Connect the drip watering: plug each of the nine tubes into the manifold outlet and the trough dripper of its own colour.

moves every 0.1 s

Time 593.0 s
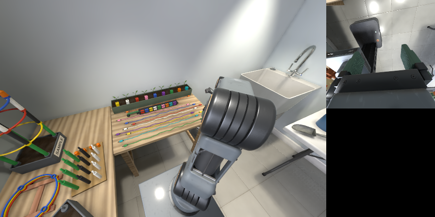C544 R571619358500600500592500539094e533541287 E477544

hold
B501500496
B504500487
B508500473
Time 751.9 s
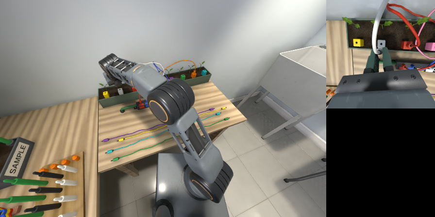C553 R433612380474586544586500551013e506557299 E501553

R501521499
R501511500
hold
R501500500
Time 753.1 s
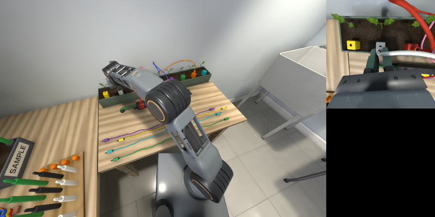C553 R432620383474586544586500551013e504560301 E501553

R497511504
R499506502
R499505502
R500506501
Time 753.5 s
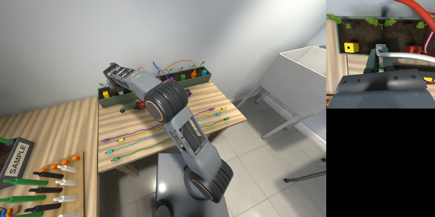C553 R431623384474586545586500551013e503562303 E501553

R500507500
hold
R501506500
hold
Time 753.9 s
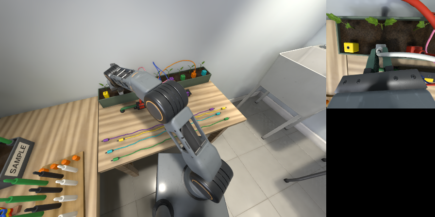C553 R431623384473585545586500551013e503562303 E501553

hold
R500509500498500499500
R501513500497500498500
R501517500
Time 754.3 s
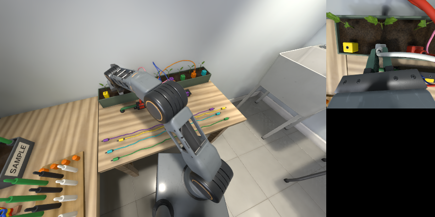C553 R431624384473585544586500551013e503562303 E501553

R501522500496501497500
R501526499495501496500
R501528499494500496500
R502528499
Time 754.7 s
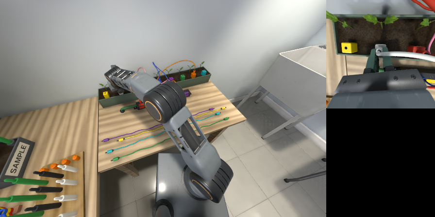C552 R431626384473586544586501551014e502563305 E501553

R502529499
hold
hold
R502519499496501497500
R501511499498501498500
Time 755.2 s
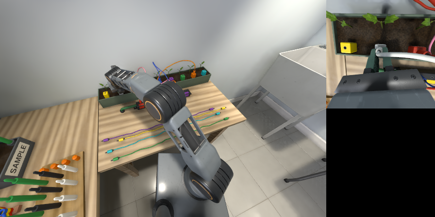C552 R431626384474586544586500552013e502563304 E501553

R501504500499501499500
R501498500500500500500
R501496500
hold
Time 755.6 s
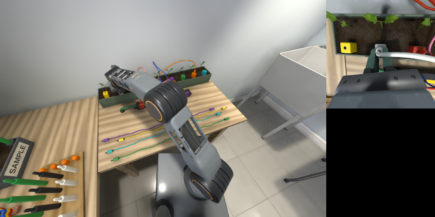C553 R431626383474586544586500551013e503562303 E501553

hold
R501496500501501500519
hold
hold
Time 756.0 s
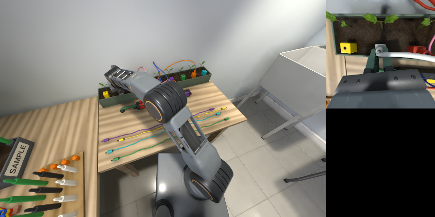C553 R431626383474586544586500551013e503562303 E501553

hold
hold
hold
hold
hold
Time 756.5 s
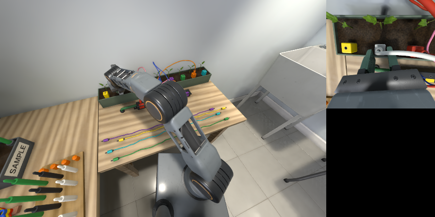C553 R431625384474586545586500551032e503562303 E501553

R502497496
R506488490
R511478482500499499500
R515471475499498497500
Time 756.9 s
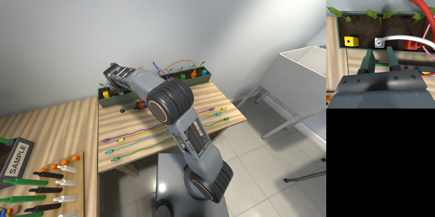C553 R435619378475586545586499551032e506558300 E501553

R519467470497495494500
R522464466495492490500
R530468467494490486500
R540475472493490485500
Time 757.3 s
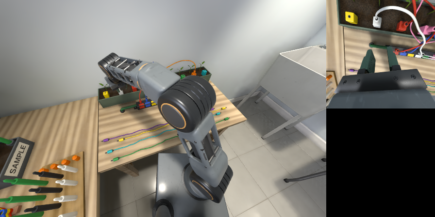C553 R445605365483592536578490561032e514549290 E501553

R550483479493490485500
R555491486493490485500
R558496490493489485500
R559498494493489484500
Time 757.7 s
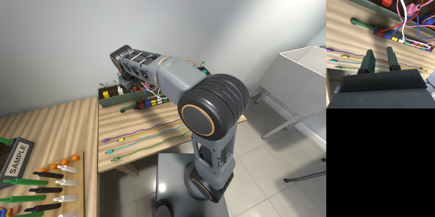C553 R468602359498596526565481574032e524543284 E501553

R559500496493490484500
R557501497493490485500
R558502498493490485500
R559502499493489484500
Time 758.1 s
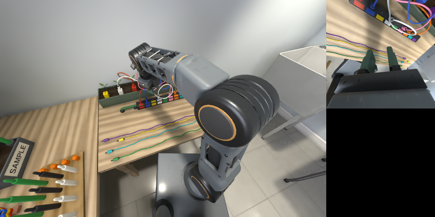C553 R491602358515597518549477584032e531541280 E501553

R557503499494490484500
R558504500494490485500
R558504500493490485500
R557505501493489485500
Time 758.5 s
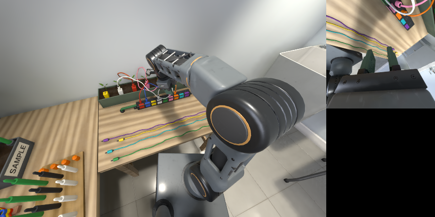C553 R515603357533594513531477592032e535539277 E501553

R557507501493489484500
R556508502494490484500
R556510502494490484500
R555512502494489485500
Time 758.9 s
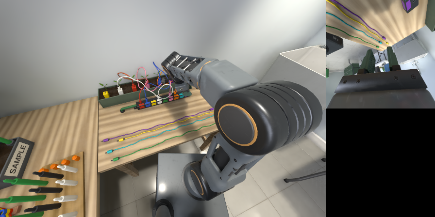C553 R538607358550586511512480597032e538539276 E501553

R554514502493489485500
R554517502493490484500
R551521503494490485500
R548525503494489485500
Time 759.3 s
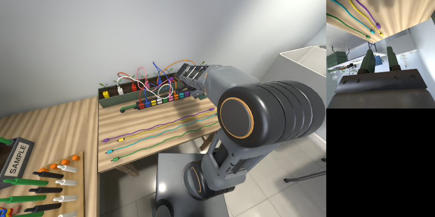C553 R559614359565575513494489599032e540539277 E501553

R545530503494489485500
R542535504494489484500
R535538504494490485500
R526539504493489485500
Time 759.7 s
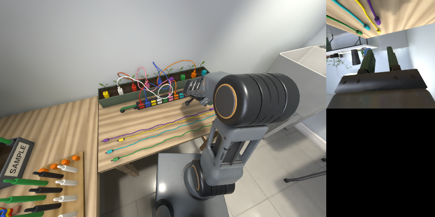C553 R575629360577561517478501597032e541541286 E501553

R517535504494490486500
R510529504495491487500
R505521503496494491500
hold
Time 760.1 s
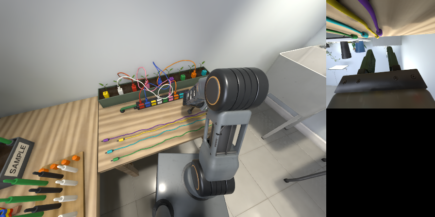C553 R579639361584550522468512594032e541546298 E501553

R500502500500499499500
R500500500
hold
hold
hold
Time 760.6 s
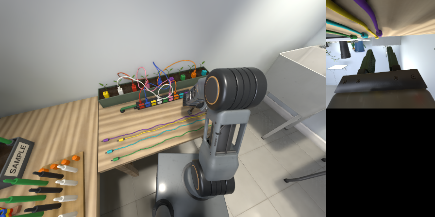C553 R579639361584549523468512594032e540547299 E501553

R505504501500500500489
R510508503
R512513504499501500500
R510515503
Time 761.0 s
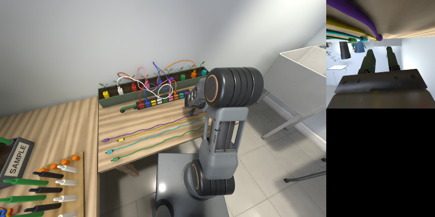C553 R582643362584550521469513594026e542548302 E501553

R506515502
R504514501
R502513501
R501510501
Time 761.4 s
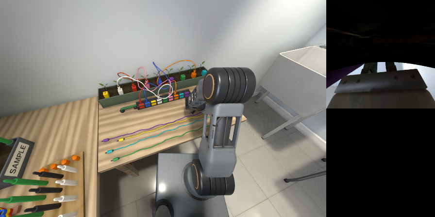C553 R584649363584550521469513594021e543552307 E501553

R500505500
hold
hold
R500502500500500501479
hold
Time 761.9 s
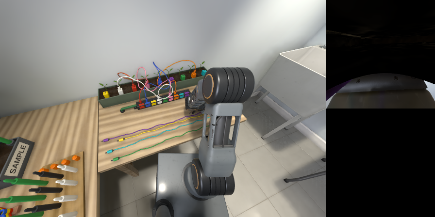C553 R584649363584550522469512594021e543552308 E501553

hold
R500502500499500500500
R500502499
hold
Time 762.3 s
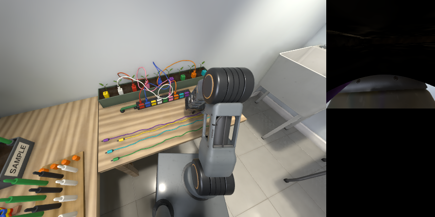C553 R584649363584549521469513594013e543552308 E501553

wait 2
R500496500
R500489500
R499480500502502503500
R499475501504505506500
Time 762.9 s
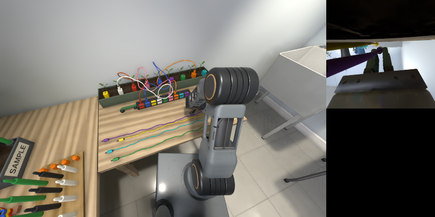C553 R584645363584551521469511595013e543550304 E501553

R499471502506509509500
R499469502507511511500
R497468502508512512500
R496468502508512513500
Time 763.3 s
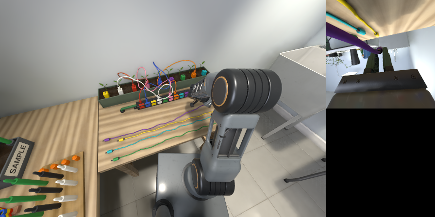C553 R583633363578561515483498598013e543544294 E501553

R496468503508512513500
R495469503508512513500
R493469504508512512500
R491470504508512512500
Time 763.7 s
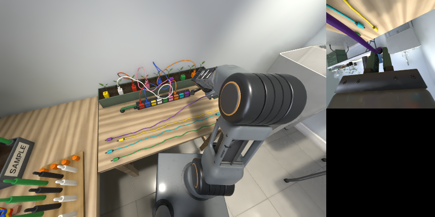C553 R581619365568573510502485599013e544541286 E501553

R488471504508512513500
R486473504509512513500
R483475505509512513500
R481480506508512512500
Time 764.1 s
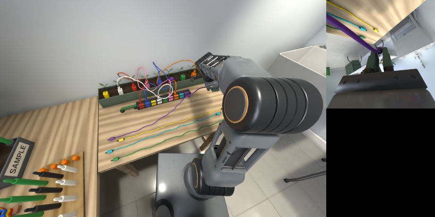C553 R575608367555583509522474594013e544540282 E501553

R478484507508512512500
R476487507508512513500
R475491507508512513500
R474494507508512513500
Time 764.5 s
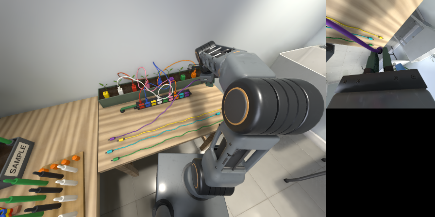C553 R565602370541591511543470585013e543540281 E501553

R474497508508511513500
R474499509509512513500
R475502510509512513500
R476504511508512513500
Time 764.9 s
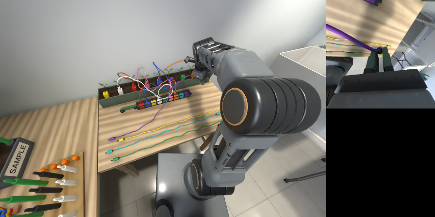C553 R554602373526595517563470572013e543540281 E501553

R479507513508511513500
R481511515508512513500
R486516516509512513500
R490520517509512513500
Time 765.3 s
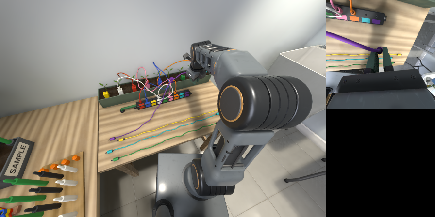C553 R546606379512596525579475556013e542541284 E501553

R495522517509512513500
R498524516508512513500
R499524515508512512500
R499525513509512512500
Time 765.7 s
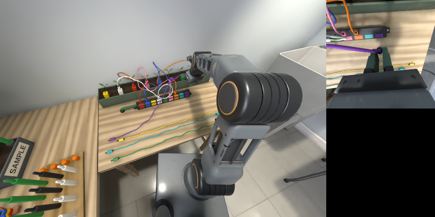C553 R545616386500594535591485539013e543542288 E501553

R499527512509512513500
R500527510508511512500
R500525509507509510500
R500522507505506507500
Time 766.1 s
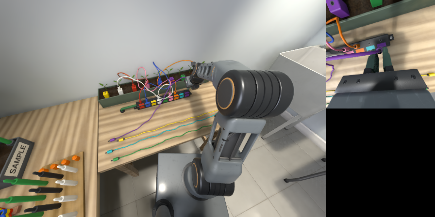C553 R545627390492588546597497523013e545543292 E501553

R499518505503503504500
R499514503
R499508501
hold
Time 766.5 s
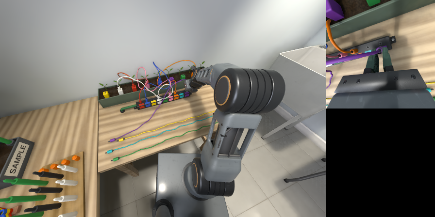C553 R544633392490587549598500520013e545545296 E501553

hold
hold
R499505506500500501500
R497510510499500502500
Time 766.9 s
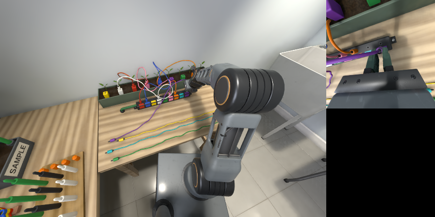C553 R544634393490586549598500520013e545545297 E501553

R498512510
R499509505
R499506503
R499505502
